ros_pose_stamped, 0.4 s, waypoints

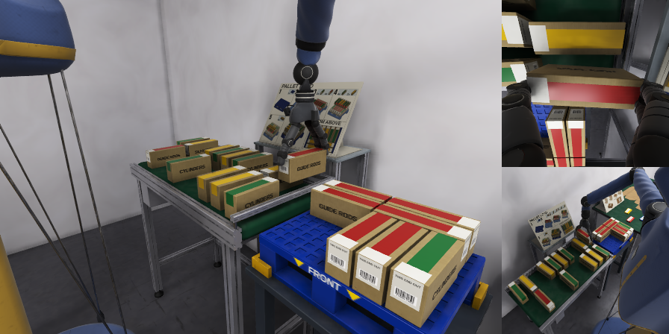R 540 -672 133, 1 0 -100, 87 -49 1, 152, tips 0 -99 172, 15 97 173, -15 98 173. Base. Camera -343 -879 372, 87 39 -30, 41 -91 -2
pose: {position: {x: 0.5404, y: -0.6724, z: 0.1331}, orientation: {x: 0.864, y: 0.504, z: 0.004, w: 0.002}}
gripper: {position: 0.1523}
thumb: {thumb_x: 0.0000, thumb_y: -0.0992, thumb_z: 0.1717}
index: {index_x: 0.0152, index_y: 0.0975, index_z: 0.1733}
middle: {middle_x: -0.0152, middle_y: 0.0975, middle_z: 0.1734}
base: {forward: 0.0000, left: 0.0000, turn_left: 0.000}

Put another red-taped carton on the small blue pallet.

pose: {position: {x: 0.4899, y: -0.6922, z: 0.2009}, orientation: {x: 0.862, y: 0.508, z: 0.000, w: 0.002}}
thumb: {thumb_x: 0.0000, thumb_y: -0.0691, thumb_z: 0.1819}
index: {index_x: 0.0152, index_y: 0.0712, index_z: 0.1820}
middle: {middle_x: -0.0152, middle_y: 0.0722, middle_z: 0.1820}
